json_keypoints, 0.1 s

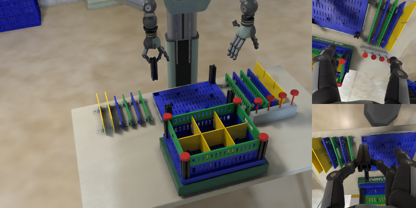R 398 -246 286, 1 1 -100, -17 99 1, 23, tips 0 -22 144, 23 78 145, 0 19 146, -23 78 145. L 577 199 398, 0 2 -100, -34 94 2, 126, tips 0 76 145, 23 -74 147, 0 -74 147, -23 -74 147. Base. Camera 1978 -348 1314, -76 5 -65, 11 99 -6
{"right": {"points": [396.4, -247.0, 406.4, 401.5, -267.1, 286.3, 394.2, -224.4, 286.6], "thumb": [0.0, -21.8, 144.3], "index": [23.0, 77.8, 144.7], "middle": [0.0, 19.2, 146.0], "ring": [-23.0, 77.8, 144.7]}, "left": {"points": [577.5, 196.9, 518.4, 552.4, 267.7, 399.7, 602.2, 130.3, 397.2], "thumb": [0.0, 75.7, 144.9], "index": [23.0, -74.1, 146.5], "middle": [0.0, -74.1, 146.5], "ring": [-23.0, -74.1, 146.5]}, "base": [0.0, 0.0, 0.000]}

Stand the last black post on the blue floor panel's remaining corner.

{"right": {"points": [379.4, -250.0, 356.8, 383.9, -262.5, 236.7, 379.1, -234.2, 237.0], "thumb": [0.0, -7.9, 139.3], "index": [23.0, 77.4, 144.9], "middle": [0.0, -1.5, 137.1], "ring": [-23.0, 77.5, 144.9]}, "left": {"points": [577.7, 196.6, 518.4, 552.6, 267.3, 399.6, 602.4, 130.0, 397.2]}, "base": [0.1, -0.2, 0.000]}
